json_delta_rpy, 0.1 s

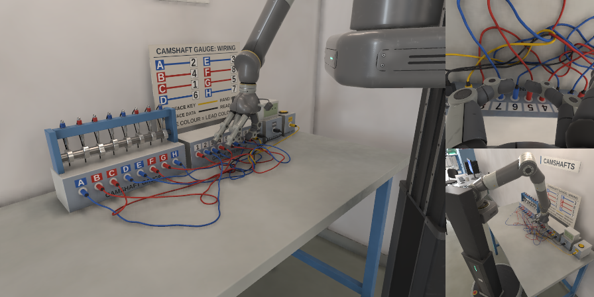R 398 -383 924, 7 4 -100, 50 86 7, 16, tips 0 -21 158, 30 124 157, 0 18 160, -30 125 157. Base. Camera 226 648 1255, 23 -92 -33, -97 -23 -4

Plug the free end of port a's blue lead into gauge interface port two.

{"arm": {"position": {"x": 7.1, "y": -4.3, "z": -5.1}}}
